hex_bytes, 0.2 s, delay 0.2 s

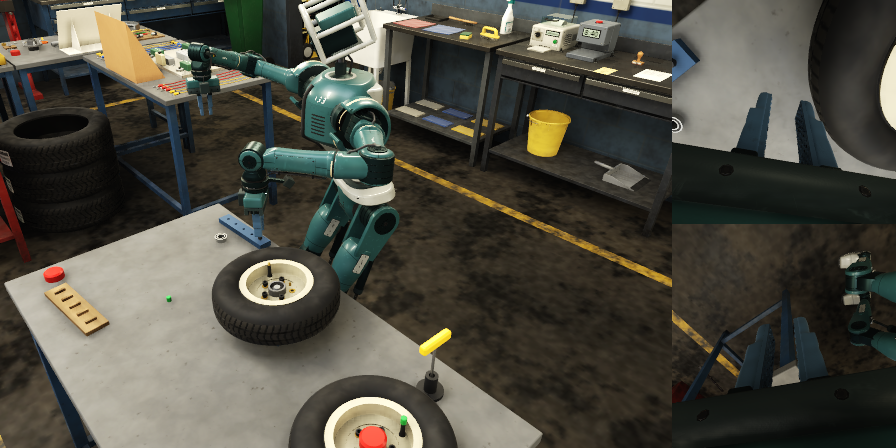R -463 679 1862, 0 100 -1, 94 0 34, 20. L -197 762 1203, 0 100 -1, -3 -1 -100, 24. Base. Camera 922, 0 53 85, 100 -1 0

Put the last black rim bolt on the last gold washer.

800800800800800800D266F65AA92F7FE808A59C86800800800
